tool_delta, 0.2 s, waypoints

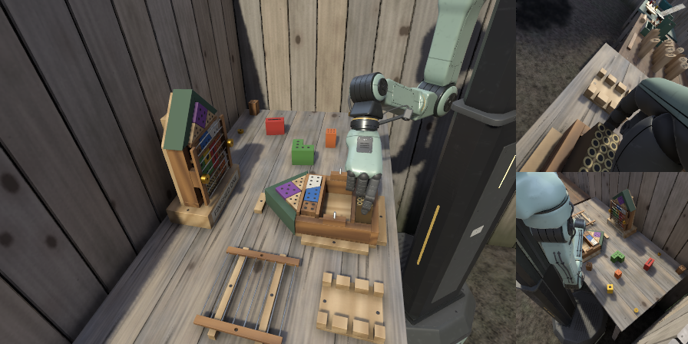R 222 519 565, 0 100 1, -28 1 -96, 48, tips 20 12 149, 19 104 150, 8 54 76, -13 52 68. Base. Camera 637, -6 59 80, 99 10 0

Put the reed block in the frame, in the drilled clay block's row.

R500500508500500500485t502527496i502473498m500499500r500500500 B500500500
